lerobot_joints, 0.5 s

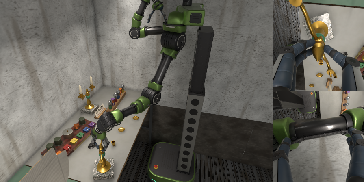R joints -3 75 131 -2 114 1, 269 -207 1615, 0 0 -100, 100 0 0, 126, tips 0 -75 146, 12 74 147, -12 74 147. L joints 60 25 70 35 -77 115, 415 685 1013, -2 0 -100, 100 -3 -2, 18, tips 0 20 144, 12 -15 146, -12 -15 145. Torso joints 830. Base. Camera -22 1383 1854, 25 -83 -49, -96 -28 -1
{"right_j1.pos": -2.7, "right_j2.pos": 75.5, "right_j3.pos": 130.7, "right_j4.pos": -1.9, "right_j5.pos": 113.9, "right_j6.pos": 1.3, "right_grip.pos": 100, "right_thumb_x.pos": 0.0, "right_thumb_y.pos": -74.8, "right_thumb_z.pos": 145.6, "right_index_x.pos": 11.5, "right_index_y.pos": 73.6, "right_index_z.pos": 146.7, "right_middle_x.pos": -11.5, "right_middle_y.pos": 73.6, "right_middle_z.pos": 146.7, "left_j1.pos": 60.3, "left_j2.pos": 24.6, "left_j3.pos": 70.3, "left_j4.pos": 34.9, "left_j5.pos": -76.8, "left_j6.pos": 115.0, "left_grip.pos": 14, "left_thumb_x.pos": 0.0, "left_thumb_y.pos": 19.5, "left_thumb_z.pos": 143.8, "left_index_x.pos": 11.5, "left_index_y.pos": -15.4, "left_index_z.pos": 145.7, "left_middle_x.pos": -11.5, "left_middle_y.pos": -15.3, "left_middle_z.pos": 145.2, "t1.pos": 830.0, "forward.pos": 0.0, "left.pos": 0.0, "turn_left.pos": 0.0}

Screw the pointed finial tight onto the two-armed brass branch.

{"right_j1.pos": -3.0, "right_j2.pos": 75.5, "right_j3.pos": 130.6, "right_j4.pos": -2.1, "right_j5.pos": 114.0, "right_j6.pos": 1.5, "right_grip.pos": 100, "right_thumb_x.pos": 0.0, "right_thumb_y.pos": -74.8, "right_thumb_z.pos": 145.6, "right_index_x.pos": 11.5, "right_index_y.pos": 73.6, "right_index_z.pos": 146.8, "right_middle_x.pos": -11.5, "right_middle_y.pos": 73.6, "right_middle_z.pos": 146.8, "left_j1.pos": 59.4, "left_j2.pos": 42.4, "left_j3.pos": 40.2, "left_j4.pos": 29.9, "left_j5.pos": -109.5, "left_j6.pos": 49.7, "left_grip.pos": 2, "left_thumb_x.pos": 0.0, "left_thumb_y.pos": 7.6, "left_thumb_z.pos": 139.8, "left_index_x.pos": 11.5, "left_index_y.pos": -6.2, "left_index_z.pos": 142.5, "left_middle_x.pos": -11.5, "left_middle_y.pos": -6.3, "left_middle_z.pos": 142.2, "t1.pos": 829.8, "forward.pos": 0.0, "left.pos": 0.0, "turn_left.pos": 0.0}
